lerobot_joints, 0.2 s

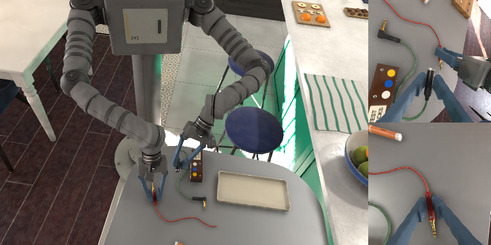R joints 77 8 -88 61 -145 82 32, 724 -12 17, 42 2 -91, 4 -100 0, 11. L joints 66 38 -68 95 -126 72 28, 639 84 93, 35 -49 -80, -15 -87 47, 15. Camera 1157 -32 946, -63 14 -76, 14 99 7
{"right_j1.pos": 76.9, "right_j2.pos": 8.1, "right_j3.pos": -87.8, "right_j4.pos": 60.9, "right_j5.pos": -145.2, "right_j6.pos": 81.9, "right_j7.pos": 32.1, "right_grip.pos": 9, "left_j1.pos": 66.3, "left_j2.pos": 38.5, "left_j3.pos": -67.6, "left_j4.pos": 95.0, "left_j5.pos": -125.8, "left_j6.pos": 72.4, "left_j7.pos": 27.7, "left_grip.pos": 12}

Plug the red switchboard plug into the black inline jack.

{"right_j1.pos": 77.4, "right_j2.pos": 8.3, "right_j3.pos": -87.8, "right_j4.pos": 61.4, "right_j5.pos": -145.1, "right_j6.pos": 82.3, "right_j7.pos": 32.2, "right_grip.pos": 0, "left_j1.pos": 66.3, "left_j2.pos": 38.5, "left_j3.pos": -67.6, "left_j4.pos": 95.0, "left_j5.pos": -125.8, "left_j6.pos": 72.4, "left_j7.pos": 27.7, "left_grip.pos": 0}
